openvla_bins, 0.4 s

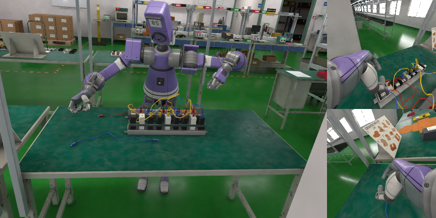R -422 22 1227, 25 88 -41, -96 19 -20, 11, tips 17 29 107, 18 65 108, 7 43 74, -10 40 66. L 241 -116 1329, -62 68 39, 13 -41 90, 9, tips 17 -30 107, 18 -64 108, 6 -43 74, -10 -40 66. Base. Camera 692, 7 -91 -40

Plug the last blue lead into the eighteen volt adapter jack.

124 151 125 156 169 154 28 128 128 128 128 128 128 128 128 128 128 128 128 128 128 128 128 128 128 24 128 128 128 128 128 128 128 128 128 128 128 128 128 128 128
